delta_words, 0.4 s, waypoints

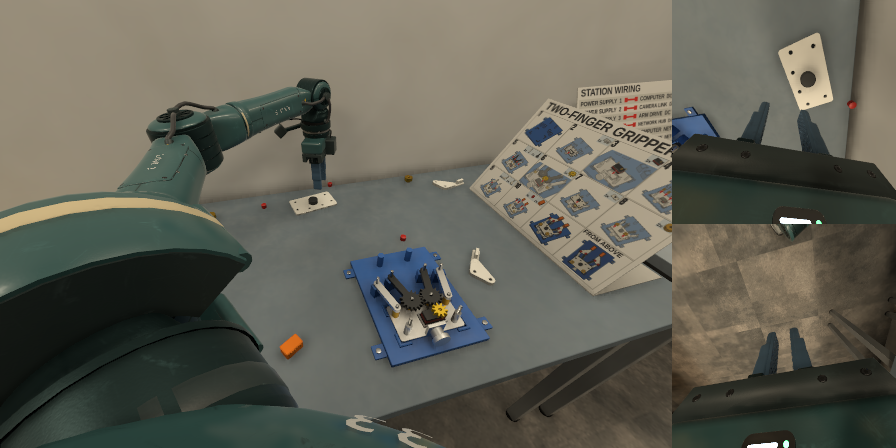R 459 313 -131, 0 100 0, -26 0 97, 18. L -42 377 627, 3 100 -6, 18 5 98, 41. Base. Head 46 40. Camera 483, 0 64 76, 100 0 0

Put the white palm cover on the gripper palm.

R right 0 tipaway 0 L left 25 down 54 away 39 tipaway 3 ccw 5 tipleft 2 B500500500
